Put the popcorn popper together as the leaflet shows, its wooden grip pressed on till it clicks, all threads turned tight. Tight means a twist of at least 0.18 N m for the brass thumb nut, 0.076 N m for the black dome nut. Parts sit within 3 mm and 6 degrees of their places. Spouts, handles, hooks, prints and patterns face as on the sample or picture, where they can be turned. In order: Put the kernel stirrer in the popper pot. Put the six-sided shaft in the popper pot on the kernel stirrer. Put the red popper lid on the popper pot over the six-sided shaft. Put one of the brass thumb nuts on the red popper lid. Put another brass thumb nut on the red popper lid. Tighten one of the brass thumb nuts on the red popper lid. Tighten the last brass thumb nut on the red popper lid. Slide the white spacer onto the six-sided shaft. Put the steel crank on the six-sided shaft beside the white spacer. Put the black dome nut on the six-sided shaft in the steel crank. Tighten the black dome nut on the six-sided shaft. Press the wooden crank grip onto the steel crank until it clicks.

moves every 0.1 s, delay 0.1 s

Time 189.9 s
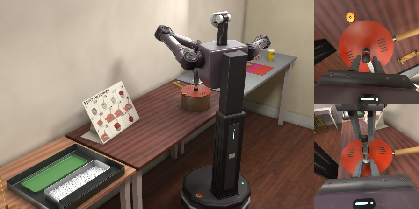C525 R586800974433549445436500577021e696723992 L571793961500600500477500597036e508692939

hold
hold
L500500498500500500464
hold
hold
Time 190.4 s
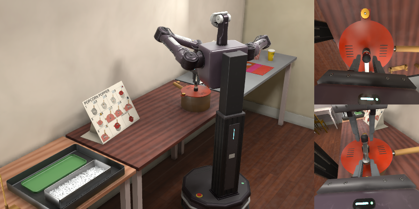C525 R586800974433549444436500577021e696724992 L571793961499600500444500583036e507694939

hold
hold
hold
L499499499501504500500
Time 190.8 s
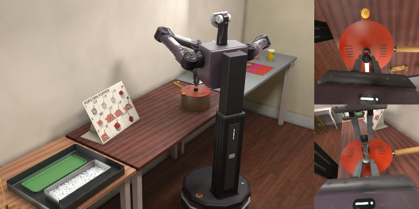C525 R586800974433549444436500577021e696724992 L571793961499600500444500583025e507694940

L499499499501522500500e502494498
L499499499500541500500
L499499499500549500500
L499499499500550500500e505490497
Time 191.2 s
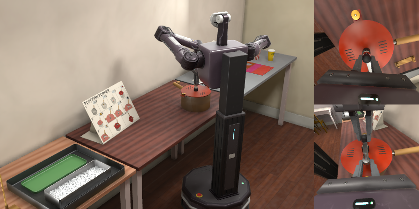C525 R586800974433549445437500577021e696724992 L571793961500600500474500596025e508692939

L500499499500551500500
L500499499500551500500
L499499499500551500500e505490498
L499499499500551500500
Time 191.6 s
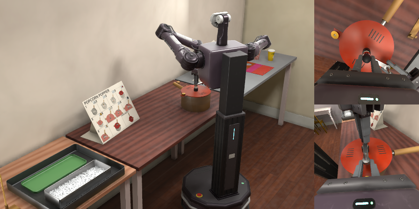C525 R586800974433549445437500577021e697724992 L571793961500600500549500587025e510688938

L499499499500551500500e507489498
L499500499500550500500
L500500499500551500500
L500499500499551501500e510490499
